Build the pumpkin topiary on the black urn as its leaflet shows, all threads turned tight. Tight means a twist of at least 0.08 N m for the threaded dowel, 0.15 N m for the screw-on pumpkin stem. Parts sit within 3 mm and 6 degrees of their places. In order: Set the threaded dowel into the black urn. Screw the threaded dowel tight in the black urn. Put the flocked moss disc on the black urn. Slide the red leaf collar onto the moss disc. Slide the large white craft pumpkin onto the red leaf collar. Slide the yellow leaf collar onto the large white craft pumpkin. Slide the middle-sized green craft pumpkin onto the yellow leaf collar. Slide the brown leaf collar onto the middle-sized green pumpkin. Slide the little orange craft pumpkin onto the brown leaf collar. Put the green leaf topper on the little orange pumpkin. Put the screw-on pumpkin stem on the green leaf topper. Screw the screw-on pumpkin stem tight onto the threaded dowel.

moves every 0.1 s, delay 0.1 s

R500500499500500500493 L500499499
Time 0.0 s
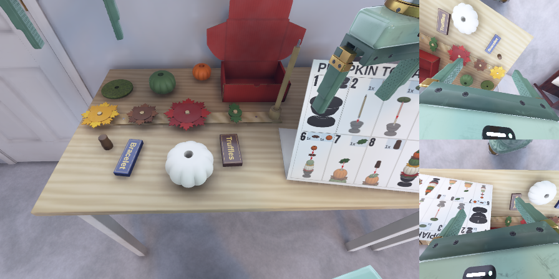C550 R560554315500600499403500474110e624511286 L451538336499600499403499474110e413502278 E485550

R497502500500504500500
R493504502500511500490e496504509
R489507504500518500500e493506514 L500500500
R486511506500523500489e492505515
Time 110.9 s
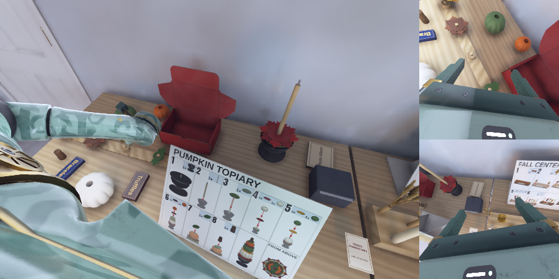C550 R651569307498577564600500503110e632540204 L436637373459570558581499558104e398564319 E533550

L476508452500492501500
L477508452500492501500
L476508452501492501500
L476508453501493501500
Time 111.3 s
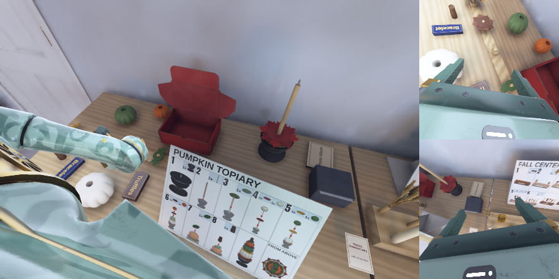C550 R651569307498577564600500503110e632540204 L426640353452569554574500567107e393560315 E533550

L476509452500493502500
L477509454500493502503
L478510458500493501500
L481513470500495501500
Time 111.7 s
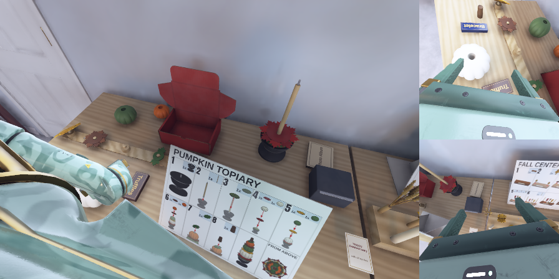C550 R651569307498577564600500503110e632540204 L415643333445567550567500574109e390559312 E533550

L487517487500497501500
L494515498
L497509501
L499504501
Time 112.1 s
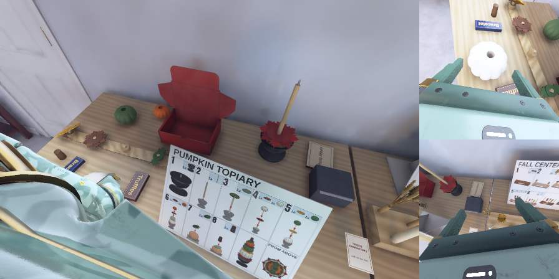C550 R651569307498577564600500503110e632540204 L409649325442567547563500577110e390562310 E533550

hold
hold
hold
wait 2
L499507500500502500500
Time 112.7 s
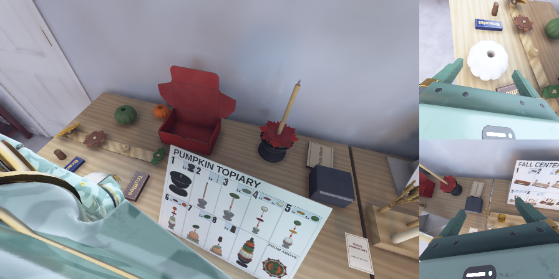C550 R651569307498577564600500503110e632540204 L409650326442567547563500577110e390562310 E533550

L497516500500504499500
L497523501
L497527502
L497530502500500500500
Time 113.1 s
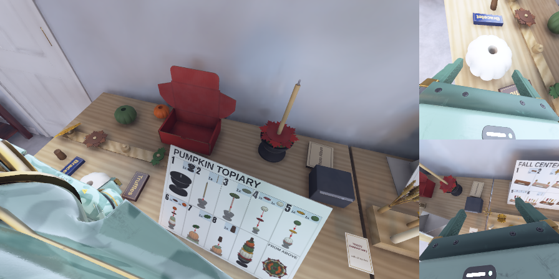C550 R651569307498577564600500503110e632540204 L408660326444567549566500575110e391568308 E533550

L497530503
L496523504
L495514504
L494508505
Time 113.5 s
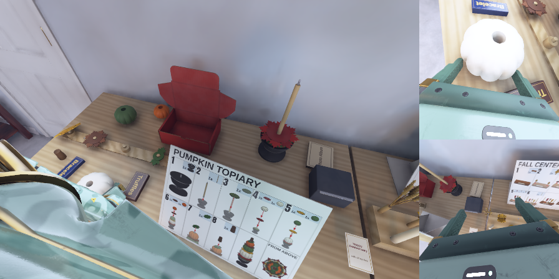C550 R651569307498577564600500503110e632540204 L406669328444567549566500575110e393574306 E533550

L492505507
L491504507
L492503507
L495502504
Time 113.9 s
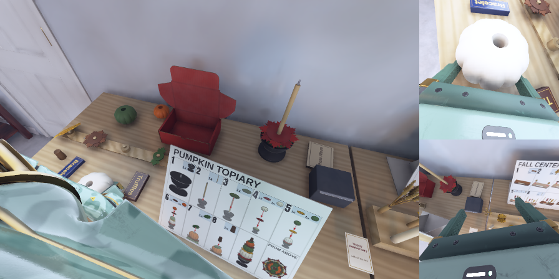C550 R651569307498577564600500503110e632540204 L403672330444567549566500575110e394574306 E533550

hold
hold
L500499499500500500488
hold
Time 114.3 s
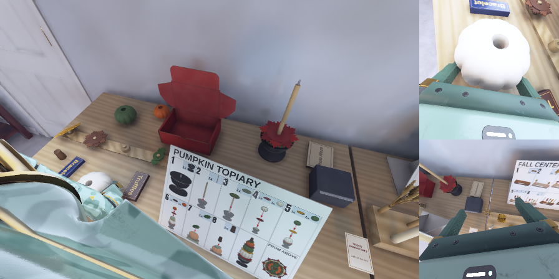C550 R651569307498577564600500503110e632540204 L402672331444567549566500575110e394574307 E533550

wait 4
L500499500
L500497500
L500494500
L500493500
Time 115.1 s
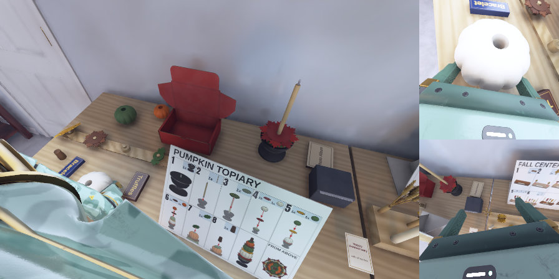C550 R651569307498577564600500503110e632540204 L402671331444567549566500575109e393573307 E533550

L500493500
L500495500
hold
L500499499
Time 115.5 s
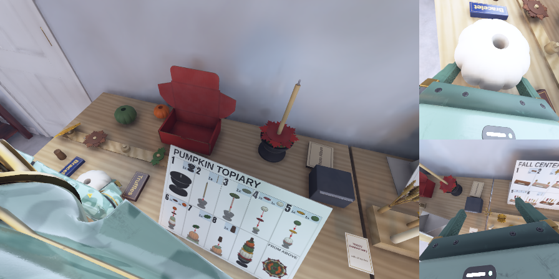C550 R651569307498577564600500503110e632540204 L402669331444567549566500575109e393572307 E533550

hold
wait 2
L500488500
L501477501
L506472507500503500500
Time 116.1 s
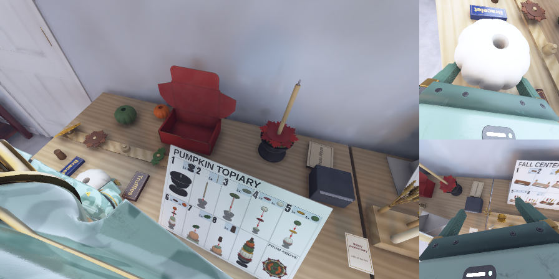C550 R651569307498577564600500503110e632540204 L402666331445567549566500575109e392570308 E533550

L514472516501507501500
L524477527501512501500
L532484535500516500500
L536486539500517500500
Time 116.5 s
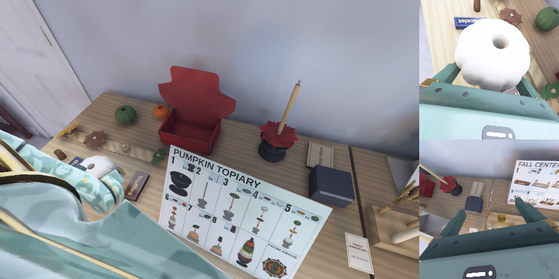C550 R651569307498577564600500503110e632540204 L410656340451567556576500566109e391563311 E533550

L538486539501518500500
L538486539501519500500
L537486538501518500500
L538486538500518500500
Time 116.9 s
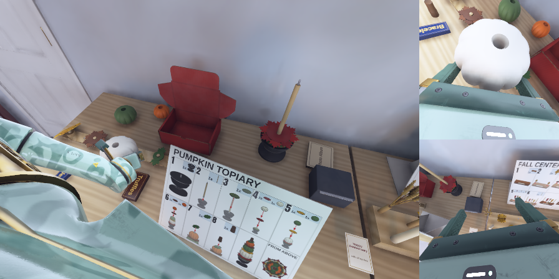C550 R651569307498577564600500503110e632540204 L426650357468567567590500543109e393562314 E533550

L538486538500518500500
L537486538501518499500
L537486537501518499500
L537486537500518500500e510500511
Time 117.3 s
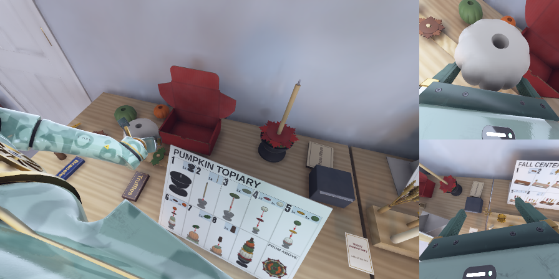C550 R651569307498577564600500503110e632540204 L443645374487567573598500517109e395563317 E533550

L538486535500518500500
L539484532501517499500
L539484526501516499500
L539483519500514500500
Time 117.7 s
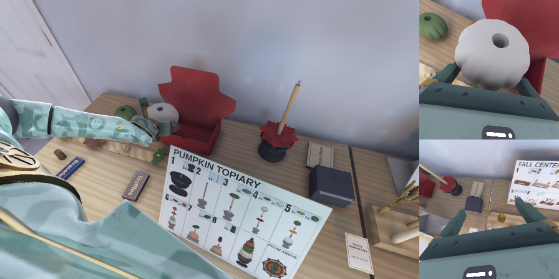C550 R651570307498577564600500503110e632540204 L460639388506567574600500491109e400564321 E533550

L540482513500513500500
L541481505500512500500
L543479499500511499500
L543478492501509499500
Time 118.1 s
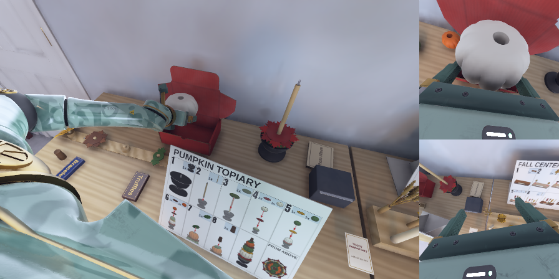C550 R651570307498577564600500503110e632540204 L478631393520567571596500472109e405565325 E533550

L544478486501507500500
L544477482500506500500
L544477481500507500500
L544477481500507499500
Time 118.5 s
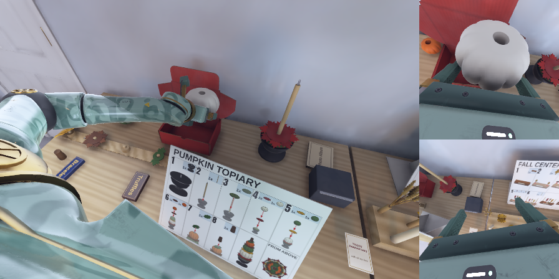C550 R651570307498577564600500503110e632540204 L497622387528567569592500462109e412568329 E533550

L544477481500506499500
L544476481500506500500
L544477481500507500500
L545477481500507499500
